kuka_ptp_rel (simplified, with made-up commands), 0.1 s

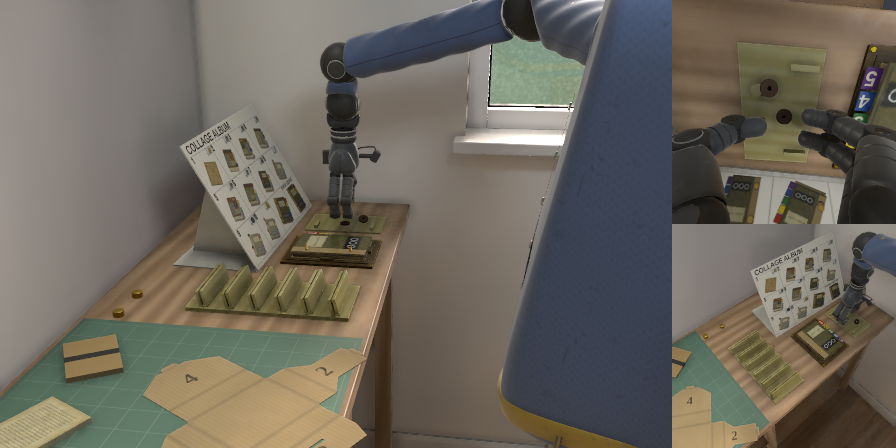R joints 99 54 -117 72 -73 10 -3, 839 -620 32, 0 -1 -100, -38 93 0, 38, tips 0 -32 158, 15 29 160, -15 29 160. Torso joints 671. Base. Camera -86 861 654, 51 -79 -35, -85 -53 -2

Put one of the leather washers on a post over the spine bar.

PTP_REL {A1 -0.19, A2 -0.09, A3 0.03, A4 -0.14, A5 0.14, A6 -0.02, A7 -0.02}
GRIP(38.8)
